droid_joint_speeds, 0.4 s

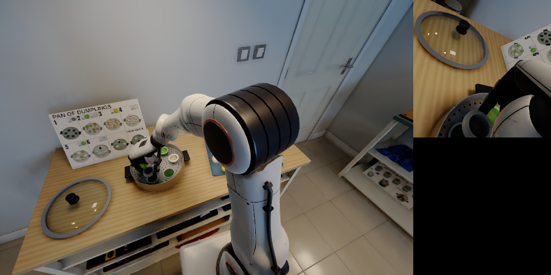R joints -18 12 119 43 40 -101, 519 267 107, 0 0 -100, 40 92 0, 28, tips 21 32 177, 21 101 178, 9 62 97, -14 58 87, -31 57 78. Torso joints 528. Base. Camera 20 134 748, 69 -21 -70, -29 -96 0

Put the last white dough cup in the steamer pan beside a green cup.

[0.01, 0.05, 0.02, 0.09, -0.04, -0.10, 0.82, 0.000, 0.000, 0.000, 0.000, 0.000, 0.000, 0.000, 0.000, 0.000, 0.000, 0.000, 0.000, 0.000, 0.000, 0.000, 0.000, 0.000, 0.000, 0.000]
